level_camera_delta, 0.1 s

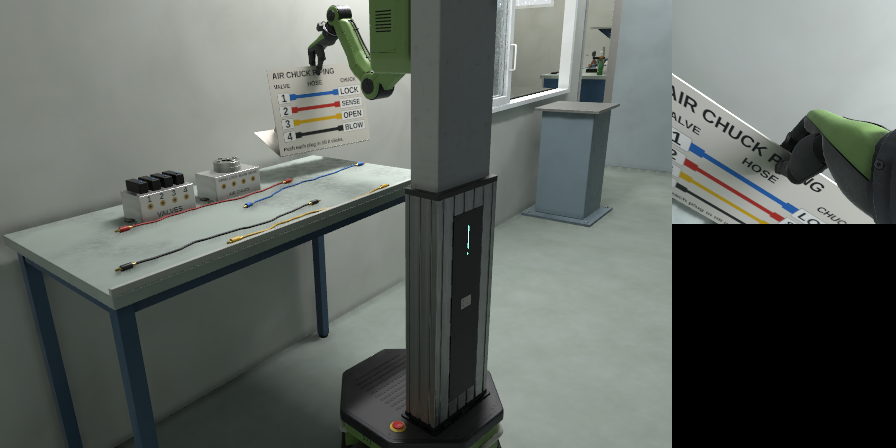R -75 119 2091, -6 100 5, -63 -8 77, 0, tips 15 39 123, 23 51 126, 7 51 125, -10 43 56. Base. Camera 1343, -1 32 95, 100 4 0

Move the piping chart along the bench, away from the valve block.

R473500488500491501500t506536480i495478489m498482487r500500500 B500500500
